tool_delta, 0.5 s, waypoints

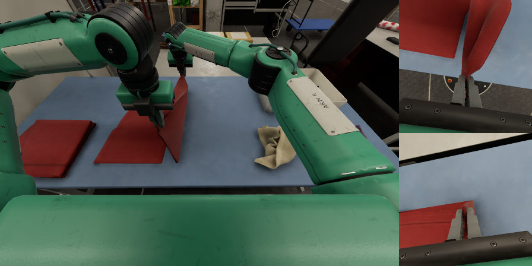R -88 401 664, -1 93 36, 100 1 1, 7. L -114 293 239, 1 100 0, 100 -1 1, 4. Base. Head 0 55. Camera 527, 0 82 57, 100 0 0

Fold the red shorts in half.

R499524500500500500501 L499524499500500500496 B501522500
